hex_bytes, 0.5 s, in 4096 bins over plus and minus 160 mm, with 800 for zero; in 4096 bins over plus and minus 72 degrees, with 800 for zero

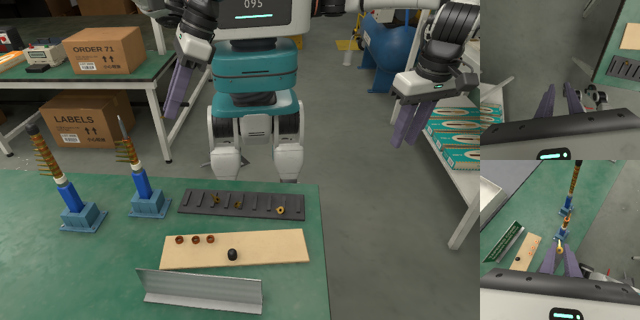R -168 306 578, -44 89 -12, -27 0 96, 18. L 351 413 574, -3 99 10, -98 0 -22, 26. Base. Camera 590, -4 62 79, 100 6 0

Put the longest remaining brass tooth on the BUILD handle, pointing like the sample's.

A4C84C83B7027B7A11DEF800800800800800800CC3800800800
